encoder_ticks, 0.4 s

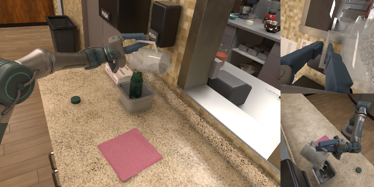R joints -38 31 78 -122 68 37, 733 308 380, 89 -30 34, 35 -2 -94, 13. Torso joints 19. Camera 304 -372 668, 44 69 -57, 87 -48 9
1611,2402,2935,658,2823,2467,13,19

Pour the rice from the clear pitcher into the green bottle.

1605,2462,2755,843,2751,2159,0,19
